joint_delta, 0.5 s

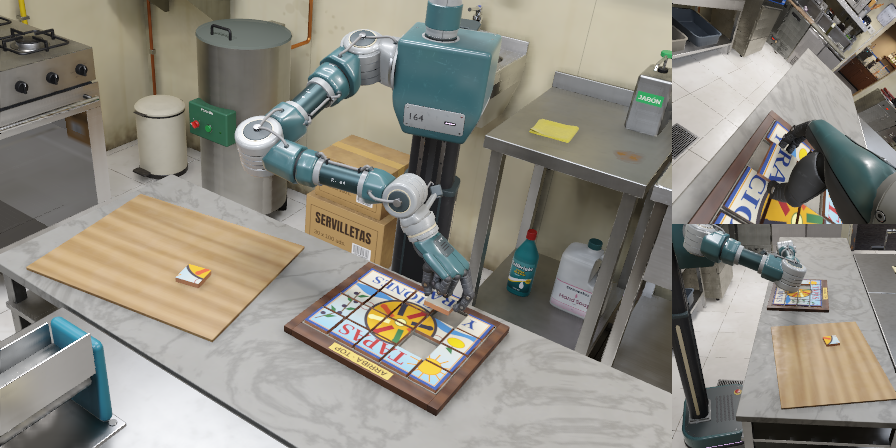R joints 69 22 -88 107 62 -53 11, 425 143 61, 1 0 -100, 24 97 0, 49, tips 15 15 124, 24 80 126, 6 79 125, -10 42 56, -22 42 51. Torso joints 764. Base. Camera 1572 273 897, -82 -26 -52, -34 94 6

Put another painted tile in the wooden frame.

R482474496489449496548485t501514498i500493499m499492499r500499501l500500500 B500500500
